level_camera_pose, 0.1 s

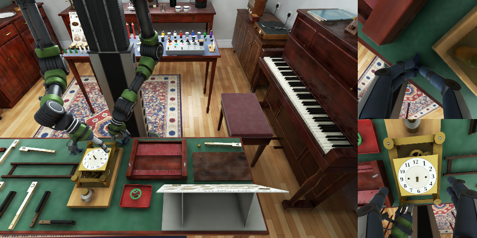R -397 688 494, 0 100 0, -100 0 0, 122, tips 0 -71 146, 12 69 148, -12 69 147. L -323 838 659, 4 100 2, -77 4 -63, 8, tips 0 12 144, 12 -13 146, -12 -13 146. Base. Camera 1655, -1 71 71, 100 1 0
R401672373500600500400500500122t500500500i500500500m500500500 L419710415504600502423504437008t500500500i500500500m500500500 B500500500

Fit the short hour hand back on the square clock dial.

R398672375500600500400500505104t500511499i500490499m500489499 L419710415504600503423505437000t500493498i500505498m500505499
